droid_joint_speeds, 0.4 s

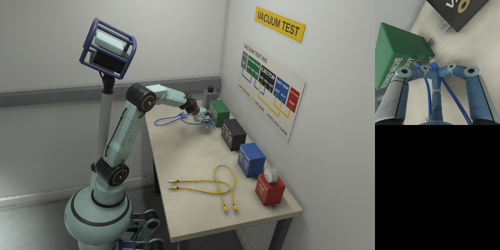R joints -35 10 100 -50 26 -123, 554 291 47, 65 16 -75, -73 -18 -66, 3, tips 0 -7 130, 10 4 133, -10 3 133. Torso joints 58. Base. Camera 79 -973 911, 22 81 -55, 97 -24 2

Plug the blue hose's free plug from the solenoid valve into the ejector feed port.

[0.10, -0.31, 0.30, -0.39, 0.02, 0.30, 1.00, 0.000, 0.003, -0.001, 0.000, 0.000, 0.000, 0.000, 0.000, 0.000, 0.000, 0.000, 0.000, 0.000]
